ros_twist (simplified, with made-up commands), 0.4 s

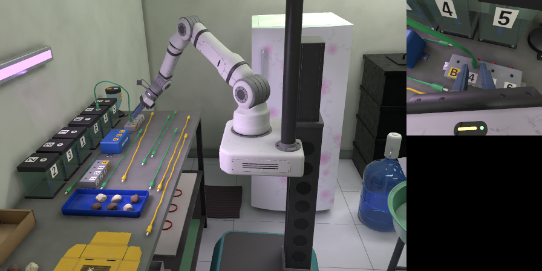R 667 -311 868, 67 27 -69, 38 -93 1, 21. Base. Camera 7 1367 1518, 17 -90 -41, -99 -16 -5

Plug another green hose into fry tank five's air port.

twist: {linear: {x: -0.093, y: -0.035, z: -0.010}, angular: {x: -0.25, y: 0.45, z: 0.39}}
gripper: {position: 0.021}
cmd_vel: {linear: {x: 0.000, y: 0.000}, angular: {z: 0.000}}
